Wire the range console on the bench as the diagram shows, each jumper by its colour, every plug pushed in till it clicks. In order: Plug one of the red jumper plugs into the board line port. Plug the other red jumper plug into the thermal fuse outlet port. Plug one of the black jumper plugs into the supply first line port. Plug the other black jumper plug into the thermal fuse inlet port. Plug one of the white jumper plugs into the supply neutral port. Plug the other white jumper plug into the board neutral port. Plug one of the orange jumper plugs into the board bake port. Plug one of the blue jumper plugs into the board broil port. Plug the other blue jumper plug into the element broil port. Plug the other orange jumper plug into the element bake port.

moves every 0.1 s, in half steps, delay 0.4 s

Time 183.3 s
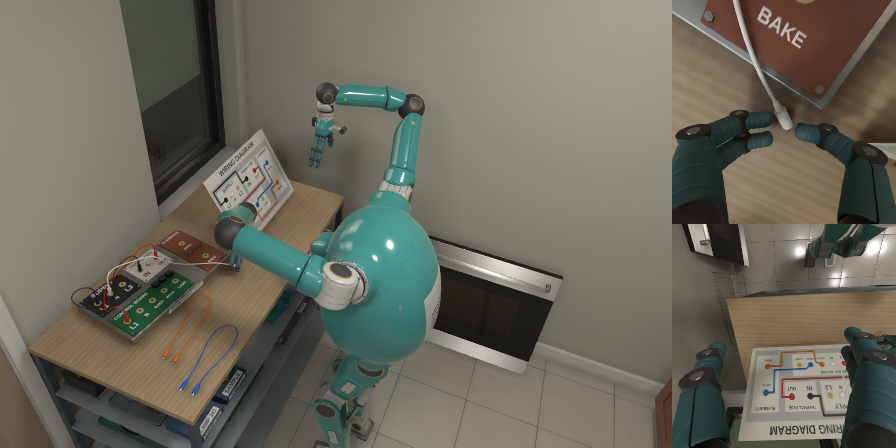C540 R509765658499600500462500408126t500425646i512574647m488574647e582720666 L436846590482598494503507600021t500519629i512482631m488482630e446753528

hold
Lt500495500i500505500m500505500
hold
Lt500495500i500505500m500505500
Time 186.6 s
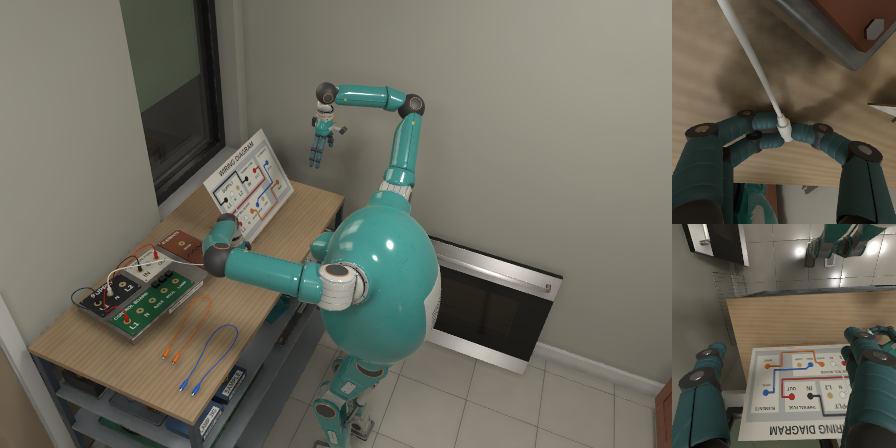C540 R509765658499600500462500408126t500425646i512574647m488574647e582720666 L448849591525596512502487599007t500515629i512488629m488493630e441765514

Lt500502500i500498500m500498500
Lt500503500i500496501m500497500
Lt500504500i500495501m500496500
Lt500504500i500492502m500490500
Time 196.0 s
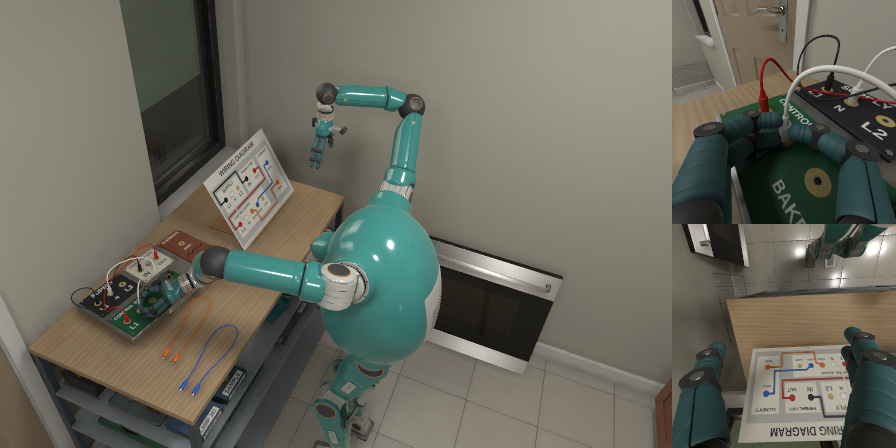C540 R509766658500600500462500408126t500425646i512574647m488574647e582720666 L370836527415530457456504590004t500513630i512492630m488490631e439762508

hold
L503510497499500498500t500487491i500509494m500511493
Lt500498497i500498498m500500497
Lt500506500i500490500m500492499
Lt500508501i500489501m500491500
Lt500508501i500490501m500491501
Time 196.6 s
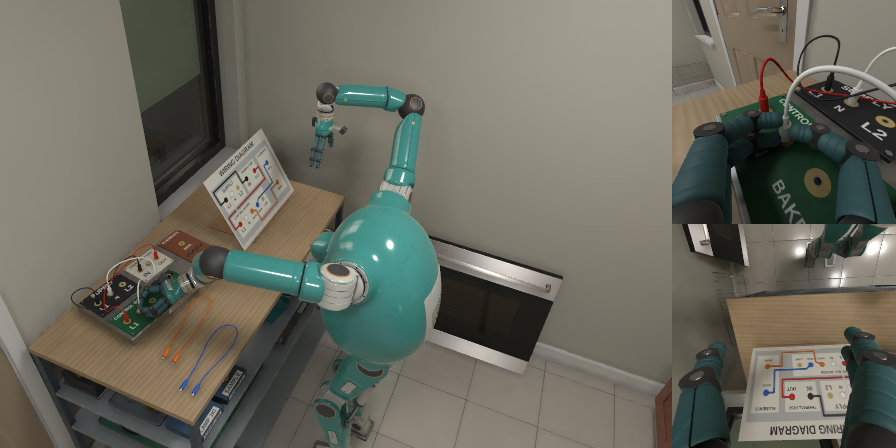C540 R509765658499600500462500408126t500425646i512574647m488574647e582720666 L370836527415529457456504590004t500513630i512492630m488490631e439761508

L502504499t500503500i500496500m500492501
Lm500493501
L507504502i500501500
L536498517m500496502
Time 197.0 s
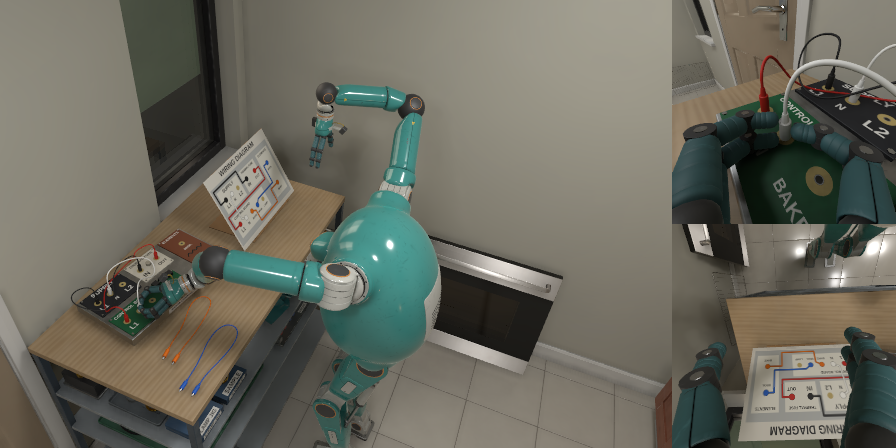C540 R509765658499600500462500408126t500425646i512574647m488574647e582720666 L370836527415530457456505590014t500517629i512485630m488486629e439762508

L567486534
L578462541503500492500m500500501
L570438534508498482500m500503500
L544412520510498481500e513410473
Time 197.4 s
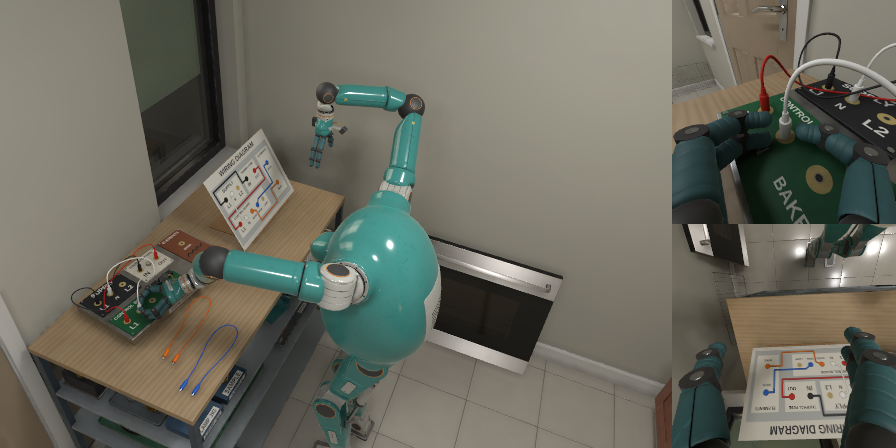C540 R509765658499600500462500408126t500425646i512574647m488574647e582720666 L371836528415530457456505590023t500520629i512481630m488479630e439762508

L521398508510502481500m500503499e517404456
L517414504507518478500
L525442504507534475500
L529460506507540475500
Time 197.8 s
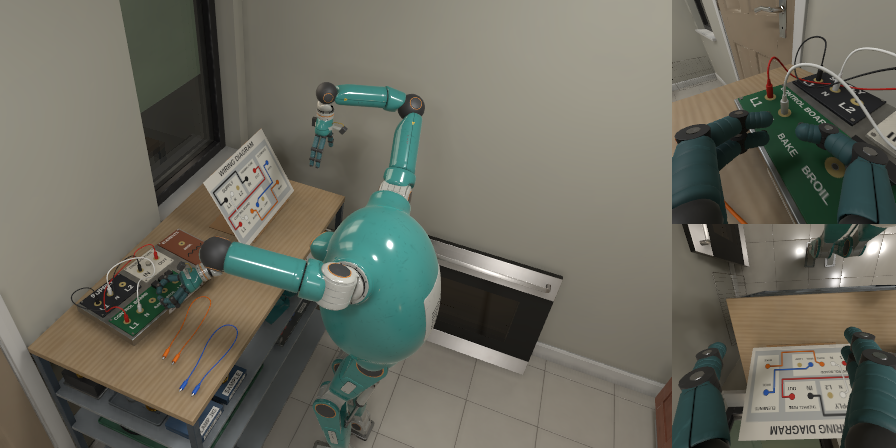C540 R509765658499600500462500408126t500425646i512574647m488574647e582720666 L384831534416534458457505590023t500520629i512481630m488478631e441752509

L531472505504540475500
L532478504503542473500
L534482502500542473500
L533486498498542473500
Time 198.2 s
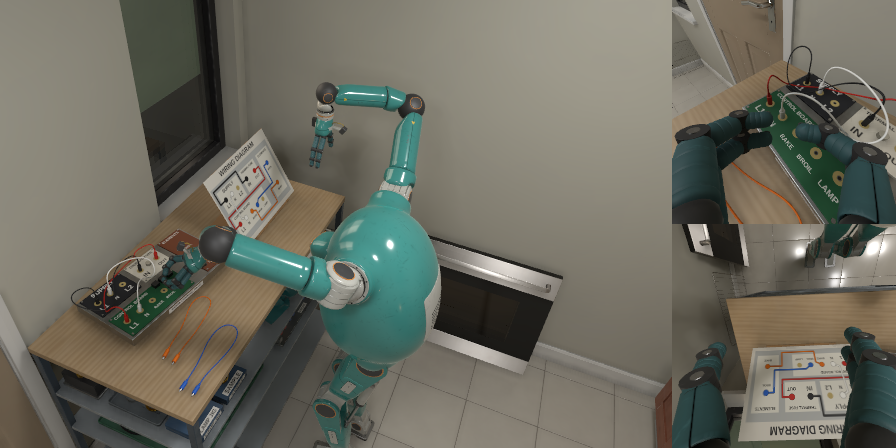C540 R509765658499600500462500408126t500425646i512574647m488574647e582720665 L391811537420552471470505595022t500520629i512481630m488481631e444734495

L531490496495542473500e531482435
L529490493493542474500e531486444
L526492490493542474500e528494447
L522496486490542474500e523498459
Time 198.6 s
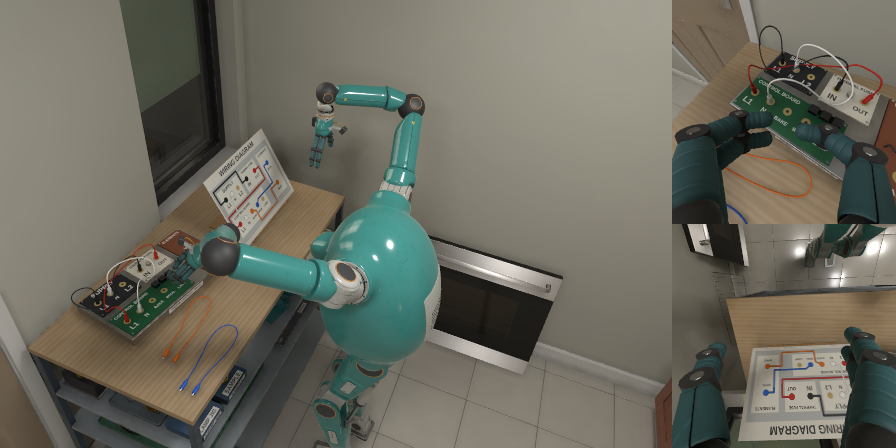C540 R509765658499600500462500408126t500425646i512574647m488574647e582720666 L399805539427568498502506600022t500520629i512481630m488481631e450727477

L520496483487542476500
L518494481486542478500
L516500478483542478500
L512502474482544479500
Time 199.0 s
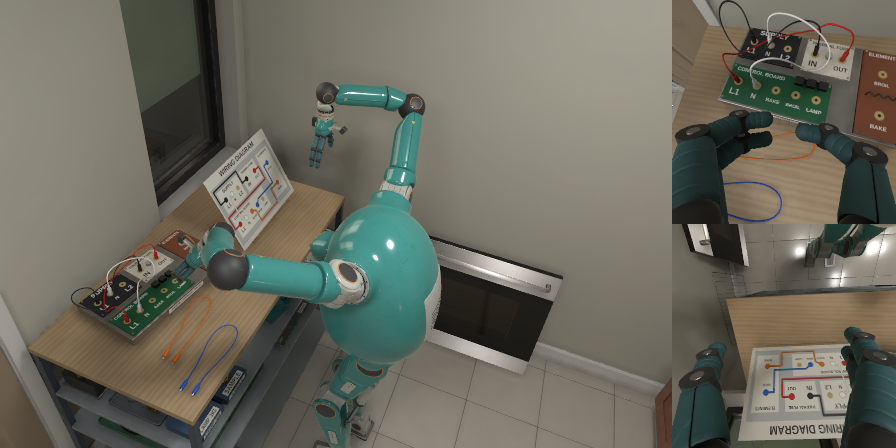C540 R509765658499600500462500408126t500425646i512574647m488574647e582720665 L406803538444581515534506594022t500520629i512481630m488481631e457724463

L508504469480544480500
L504506465480544483500
L500510460478542484500
L494512454475542487500
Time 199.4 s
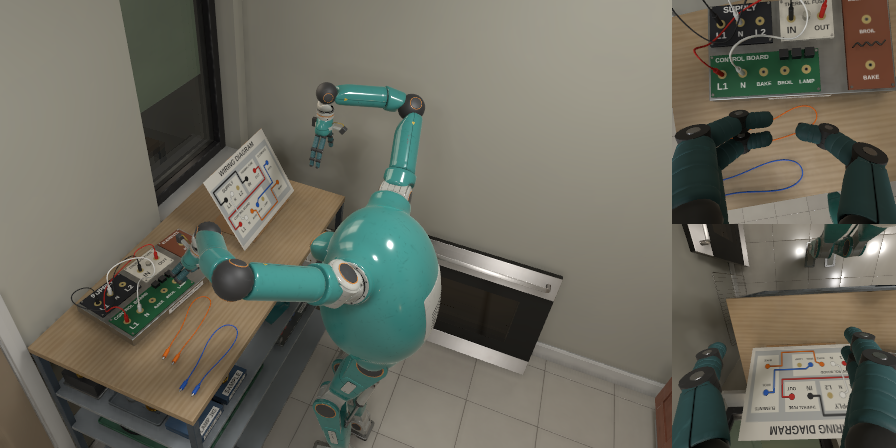C540 R509765658499600500462500408126t500425646i512574647m488574647e582720666 L410803534464591521562506578022t500520629i512481630m488481631e460725457

L490514453474542488500
L485520447474544491500e491504511
L478526442473542494500e489506512
L473532436473542497500e491508508
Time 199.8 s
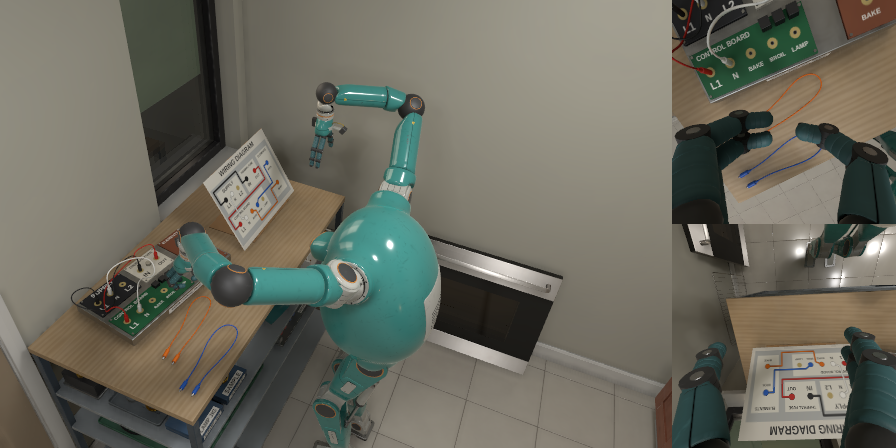C540 R509765658499600500462500408126t500425646i512574647m488574647e582720666 L412804526483597516585506553022t500520629i512481630m488481631e459727455

L469544434473542497500
L465558433473540500500
L462576432474538501500
L465586445480532502500
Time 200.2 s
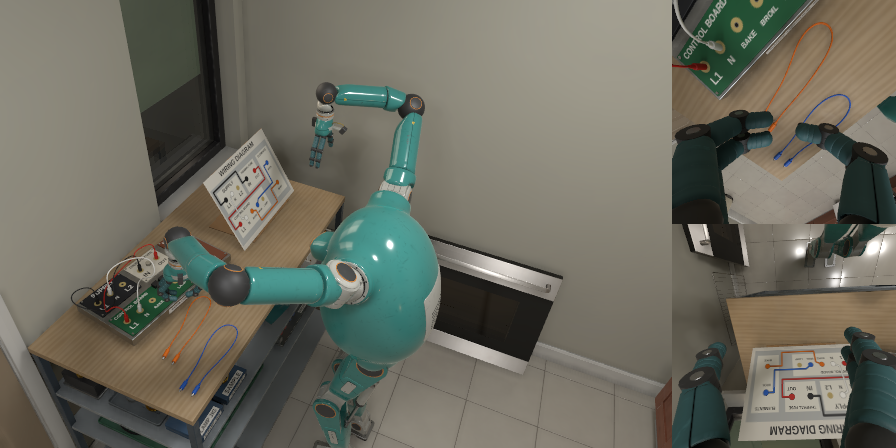C540 R509765658499600500462500408126t500425646i512574647m488574647e582720666 L409808514493600500597507522022t500520629i512481630m488481631e457729457

L473592460486522502500
L485584476493512504500
L492564491
L497536497
